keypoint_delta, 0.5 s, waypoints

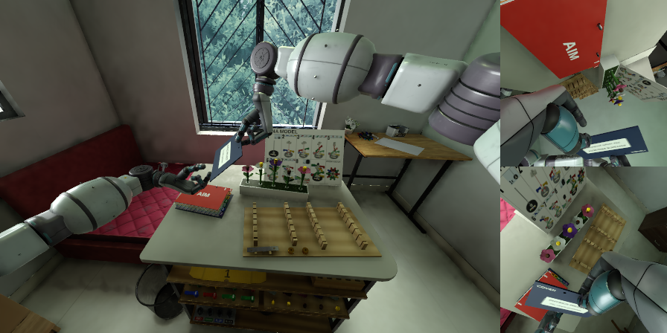R -31 236 550, -74 67 -6, 67 72 -19, 0, tips 22 50 153, 26 67 155, 9 56 79. L -177 363 542, 82 -57 2, -56 -80 21, 6, tips 21 -39 153, 23 -77 155, 9 -54 93. Base. Head 0 32. Camera 572, 0 53 85, 100 0 0

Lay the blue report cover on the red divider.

R500500500500499499500500499t503514495i501487495m500500500 L516487506498495495503503496t500500500i500501501m500500500 B500500500 E500501
